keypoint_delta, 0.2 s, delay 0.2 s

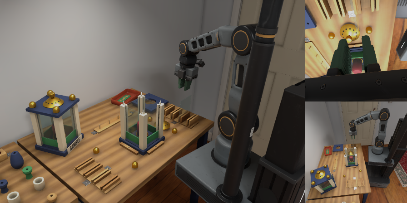R 163 527 1130, -4 100 1, 76 4 -65, 22. Base. Camera 1516, 1 48 88, 100 -2 0

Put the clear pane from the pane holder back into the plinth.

R533537547506501496506498496 B500500500
